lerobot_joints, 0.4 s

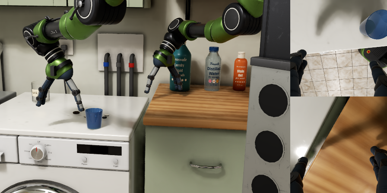R joints 8 22 66 40 -88 88, 601 -221 94, 0 0 -100, -13 -99 0, 126, tips 0 -75 146, 12 74 147, -12 74 147. L joints 4 32 49 20 -114 31, 596 223 93, 4 -1 -100, -84 -55 -3, 126, tips 0 75 145, 12 -74 147, -12 -74 147. Torso joints 816. Camera -525 749 406, 77 -60 -23, -61 -79 1
{"right_j1.pos": 7.9, "right_j2.pos": 21.5, "right_j3.pos": 65.8, "right_j4.pos": 40.1, "right_j5.pos": -88.0, "right_j6.pos": 87.9, "right_grip.pos": 100, "right_thumb_x.pos": 0.0, "right_thumb_y.pos": -74.8, "right_thumb_z.pos": 145.6, "right_index_x.pos": 11.5, "right_index_y.pos": 73.6, "right_index_z.pos": 146.8, "right_middle_x.pos": -11.5, "right_middle_y.pos": 73.6, "right_middle_z.pos": 146.8, "left_j1.pos": 4.4, "left_j2.pos": 32.2, "left_j3.pos": 49.0, "left_j4.pos": 20.5, "left_j5.pos": -113.7, "left_j6.pos": 30.9, "left_grip.pos": 100, "left_thumb_x.pos": 0.0, "left_thumb_y.pos": 75.2, "left_thumb_z.pos": 145.4, "left_index_x.pos": 11.5, "left_index_y.pos": -74.1, "left_index_z.pos": 146.5, "left_middle_x.pos": -11.5, "left_middle_y.pos": -74.1, "left_middle_z.pos": 146.5, "t1.pos": 815.8}

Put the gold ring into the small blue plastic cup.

{"right_j1.pos": 7.9, "right_j2.pos": 21.5, "right_j3.pos": 65.9, "right_j4.pos": 40.1, "right_j5.pos": -88.0, "right_j6.pos": 87.9, "right_grip.pos": 100, "right_thumb_x.pos": 0.0, "right_thumb_y.pos": -74.8, "right_thumb_z.pos": 145.6, "right_index_x.pos": 11.5, "right_index_y.pos": 73.6, "right_index_z.pos": 146.8, "right_middle_x.pos": -11.5, "right_middle_y.pos": 73.6, "right_middle_z.pos": 146.8, "left_j1.pos": 4.5, "left_j2.pos": 30.2, "left_j3.pos": 54.2, "left_j4.pos": 23.4, "left_j5.pos": -113.9, "left_j6.pos": 34.5, "left_grip.pos": 91, "left_thumb_x.pos": 0.0, "left_thumb_y.pos": 64.6, "left_thumb_z.pos": 145.4, "left_index_x.pos": 11.5, "left_index_y.pos": -63.5, "left_index_z.pos": 146.5, "left_middle_x.pos": -11.5, "left_middle_y.pos": -63.5, "left_middle_z.pos": 146.5, "t1.pos": 815.8}
